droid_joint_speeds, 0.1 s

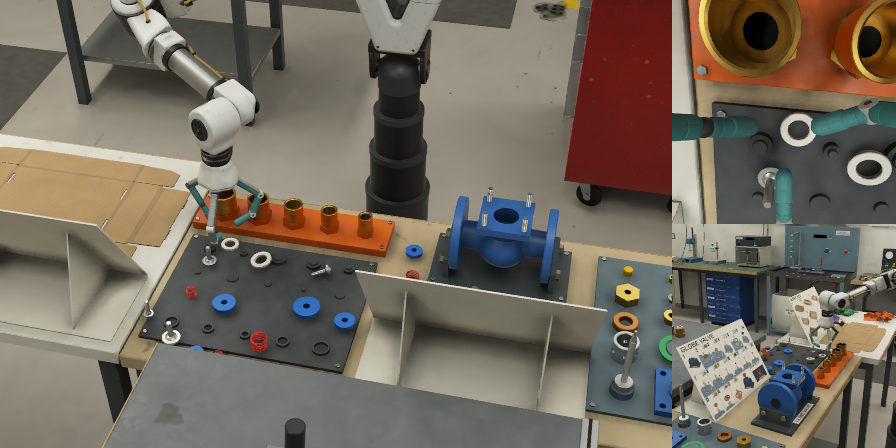R joints 64 62 -87 120 67 -79 -5, 476 -290 20, 1 -2 -100, 42 91 -1, 48, tips 0 -30 168, 27 16 168, -27 15 167. Torso joints 389. Base. Camera 2012 364 1445, -74 -19 -65, -24 97 -2

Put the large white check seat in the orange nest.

[-0.09, -0.06, -0.04, -0.16, 0.02, 0.14, -0.10, 0.72, 0.000, 0.000, 0.000, 0.000, 0.000, 0.000, 0.000, 0.000, 0.000, 0.001, 0.000, 0.000, 0.00]
